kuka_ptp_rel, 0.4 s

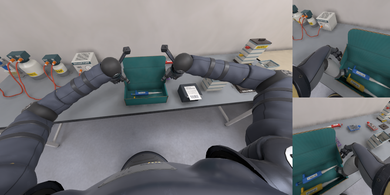R joints 78 55 -81 120 48 -86 125, 546 -209 172, 24 38 -89, 64 -76 -15, 40, tips 15 19 124, 24 76 124, 6 71 125, -10 40 61, -22 40 54. L joints 64 24 -65 108 35 -101 116, 564 37 172, 17 -41 -90, -75 -64 15, 40, tips 16 -20 125, 23 -78 126, 6 -70 125, -10 -41 60, -23 -41 54. Torso joints 662. Base. Camera 122 -14 584, 58 -10 -81, -18 -98 0

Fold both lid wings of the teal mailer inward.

R: PTP_REL {A1 -0.66, A2 10.33, A3 -0.01, A4 1.11, A5 3.57, A6 13.17, A7 -9.35}
R: GRIP(76.5)
R: SET_thumb({thumb_x 1.0, thumb_y -3.6, thumb_z 1.5})
R: SET_index({index_x -0.9, index_y 7.1, index_z 2.5})
R: SET_middle({middle_x 0.0, middle_y 10.7, middle_z 0.8})
R: SET_ring({ring_x 0.1, ring_y -0.1, ring_z 1.3})
R: SET_little({little_x -0.1, little_y 0.5, little_z 4.2})
L: PTP_REL {A1 -4.52, A2 11.11, A3 5.64, A4 3.64, A5 6.23, A6 14.16, A7 -10.08}
L: GRIP(75.7)
L: SET_thumb({thumb_x 0.9, thumb_y 3.7, thumb_z 1.4})
L: SET_index({index_x 0.1, index_y -7.2, index_z 0.5})
L: SET_middle({middle_x 0.0, middle_y -11.9, middle_z 0.4})
L: SET_ring({ring_x 0.1, ring_y 0.1, ring_z 1.4})
L: SET_little({little_x 1.2, little_y 1.8, little_z 3.9})
